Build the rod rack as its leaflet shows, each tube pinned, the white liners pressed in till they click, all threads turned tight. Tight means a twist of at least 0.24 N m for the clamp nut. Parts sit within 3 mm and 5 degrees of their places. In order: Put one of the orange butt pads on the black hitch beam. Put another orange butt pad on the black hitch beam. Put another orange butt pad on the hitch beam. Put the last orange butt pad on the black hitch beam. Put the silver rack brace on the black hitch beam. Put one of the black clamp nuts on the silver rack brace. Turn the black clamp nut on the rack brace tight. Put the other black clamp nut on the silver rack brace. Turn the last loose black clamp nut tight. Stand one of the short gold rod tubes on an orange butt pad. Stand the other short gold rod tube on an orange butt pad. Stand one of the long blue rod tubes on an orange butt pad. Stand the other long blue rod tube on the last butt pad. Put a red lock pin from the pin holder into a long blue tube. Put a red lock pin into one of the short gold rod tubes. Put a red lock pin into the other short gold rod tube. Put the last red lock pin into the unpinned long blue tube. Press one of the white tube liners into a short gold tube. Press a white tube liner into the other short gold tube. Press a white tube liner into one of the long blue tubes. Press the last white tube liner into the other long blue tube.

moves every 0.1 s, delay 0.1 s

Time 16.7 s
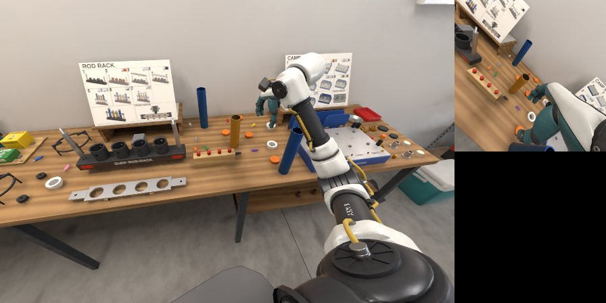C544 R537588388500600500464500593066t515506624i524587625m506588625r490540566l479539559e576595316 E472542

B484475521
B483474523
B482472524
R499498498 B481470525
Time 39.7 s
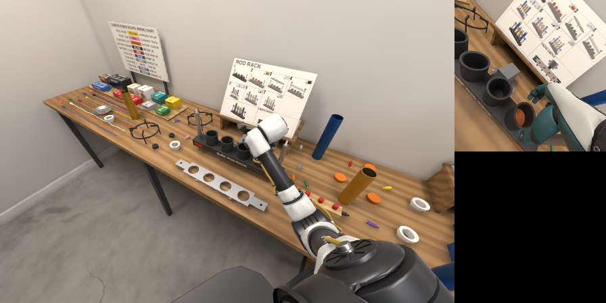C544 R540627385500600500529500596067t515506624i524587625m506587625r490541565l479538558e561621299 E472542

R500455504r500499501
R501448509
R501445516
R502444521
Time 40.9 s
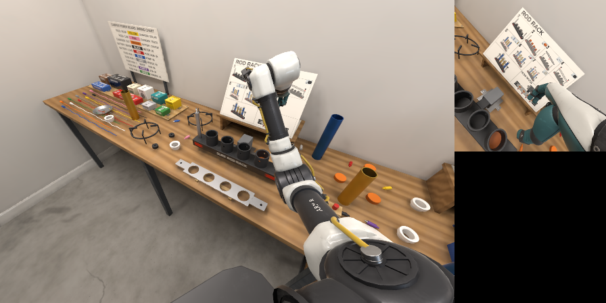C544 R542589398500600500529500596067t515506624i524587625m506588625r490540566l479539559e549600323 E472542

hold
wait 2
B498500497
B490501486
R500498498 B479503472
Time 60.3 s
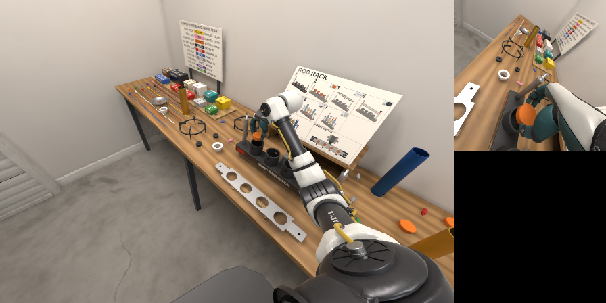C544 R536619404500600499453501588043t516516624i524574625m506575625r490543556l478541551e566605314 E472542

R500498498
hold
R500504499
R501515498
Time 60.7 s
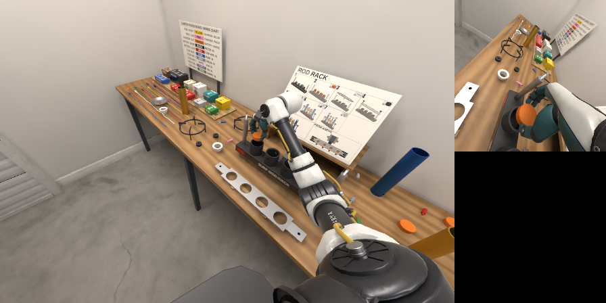C544 R536619404500600500453500588043t516516624i524574625m506575625r490543556l478541551e566606314 E472542

R501521497
R501519498
R500510499
hold
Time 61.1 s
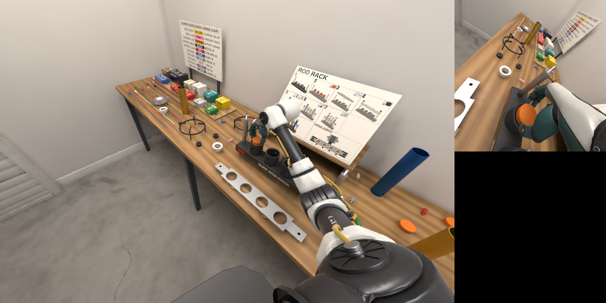C544 R537627404500600500453500588043t516516624i524574625m506575625r490543556l478541551e567608311 E472542

R499499498
hold
hold
hold
hold
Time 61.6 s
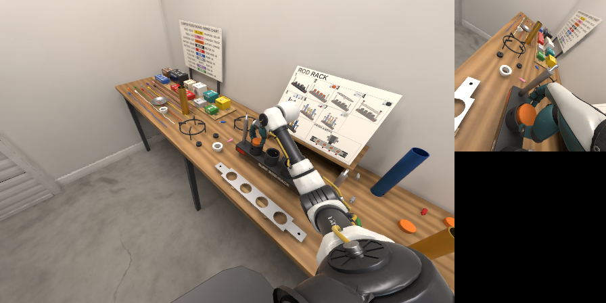C544 R537628404500600500453500588043t516516624i524574625m506575625r490543556l478541551e567608311 E472542

Rt500506500i499498500m500496499
Rt499500500i500499500m500499500
Rt500498500i500502500m500502500
Rt500496500i500504500m500505500
Rt500490500i500513500m500512500r500499502l500499502
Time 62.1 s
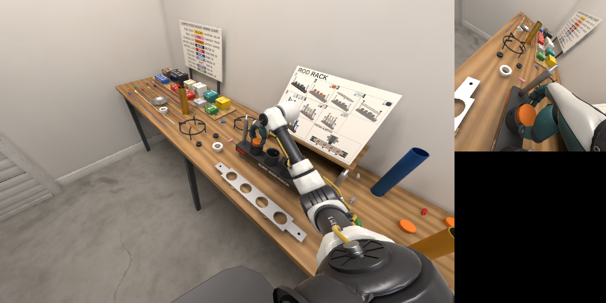C544 R537628404500600500453500588047t515514624i524575625m506576626r490543556l478541551e567608311 E472542

Rt500491500i500512500m500511500r501497503l501497503
Rt500494500r500498506l501498505
Rt500499500m500502500r500499504
Rr500500503
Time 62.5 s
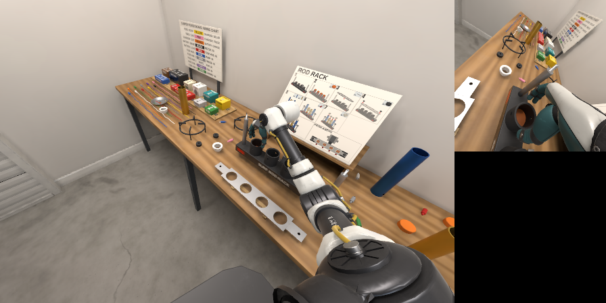C544 R537628404500600500453500588067t515506625i524587625m506588626r490540560l479539555e567608311 E472542

Rr500500502l500500502
Rr500500502
Rr500500502l500500502
R499491499r500500502
R499479499r500500502l501500502
R503468499500504500500r500500502
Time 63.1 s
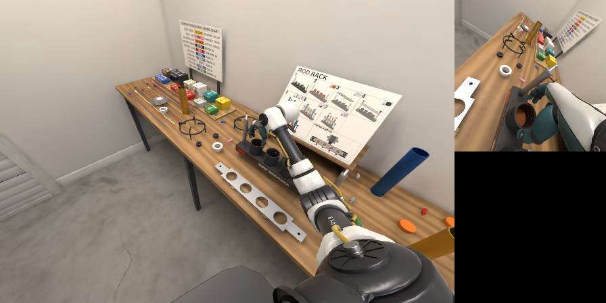C544 R537627404500600500453500588066t515506625i524587625m506587626r490540564l478539558e566608311 E472542

R510465497500509500500
R517470495500514500500
R521477494500518500500
R524484494500519500500
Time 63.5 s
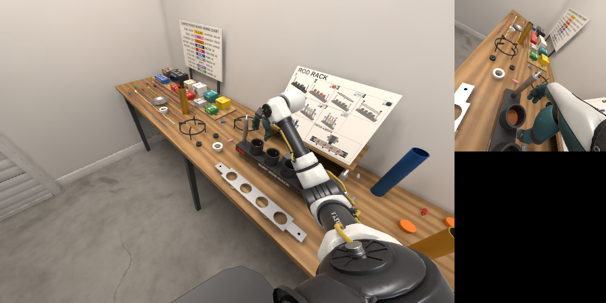C544 R540616403500600500463500593066t515506625i524587625m506587626r490540566l479539559e569604313 E472542

R527488494500520499500
R528491493500520499500
R528492493500520500500
R529493493500520500500
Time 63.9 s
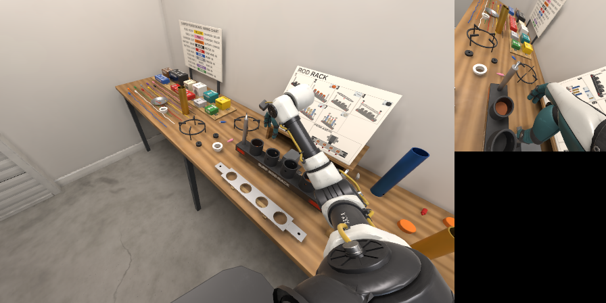C544 R549611402500600500485500599066t515506625i524587625m506587626r490541566l479539560e576602311 E472542

R529493493500520500500
R529494493500520500500
R529494493500520500500
R529495493500520499500
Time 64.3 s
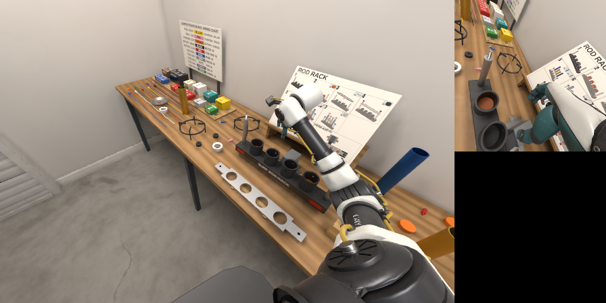C544 R561609399500600500515500599066t515506625i524587625m506587626r490540566l479539560e584598308 E472542

R528495493500520499500
R528496494500519500500
R529495494500520500500
R524496494500516500500
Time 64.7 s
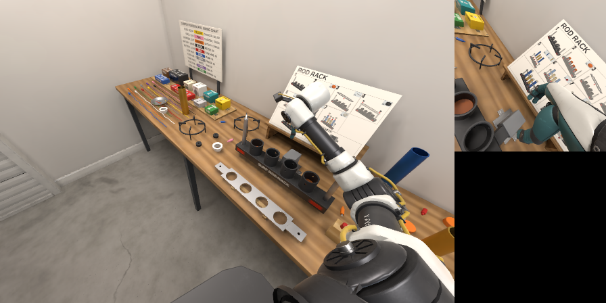C544 R573608397500600500541500591066t515506625i524587625m506587626r490540566l479539560e591593306 E472542

R512497496
hold
hold
hold
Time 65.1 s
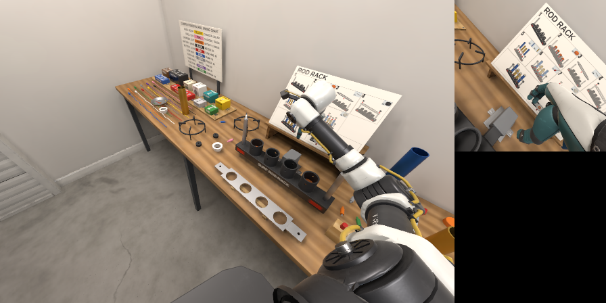C544 R579607396500600500553500585066t515506625i524587625m506587626r490540566l479539560e594590305 E472542

B496500496
B485500482
R501497497500501500500 B470499464
B457500448
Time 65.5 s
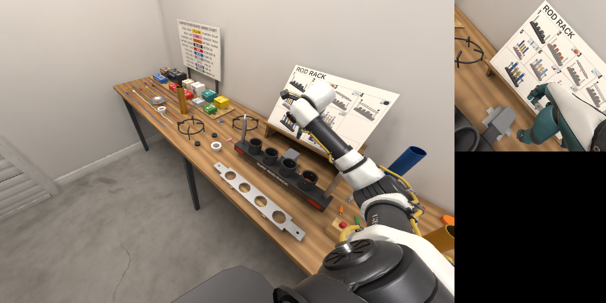C544 R579608395500600500553500585066t515506625i524587625m506587626r490540566l479539560e595590303 E472542

B449500439
R502497494 B447500436
B451500441
B462500454
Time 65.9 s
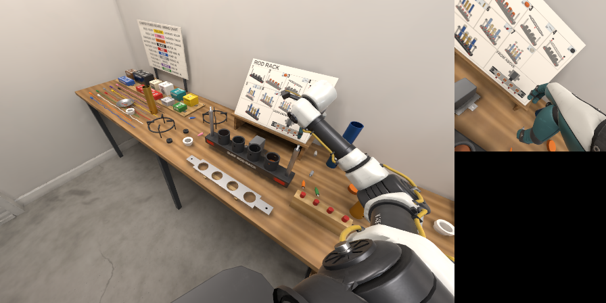C544 R579607395500600500554500584066t515506625i524587625m506587626r490540566l479539560e594589304 E472542

R494500504 B477500472
hold
hold
hold
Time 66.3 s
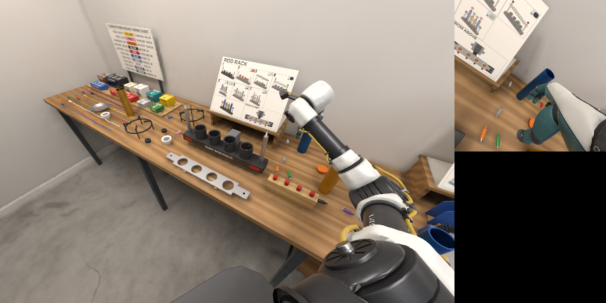C543 R578607397500600500554500584066t515506625i524587625m506587626r490540566l479539560e590592308 E472542

hold
hold
hold
hold
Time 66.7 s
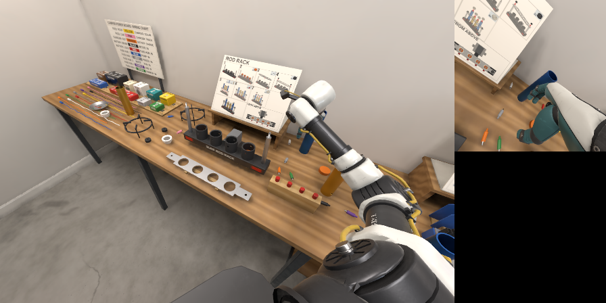C544 R579608396500600500554500584066t515506625i524587625m506587626r490541566l479539560e593590304 E472542

hold
hold
hold
hold
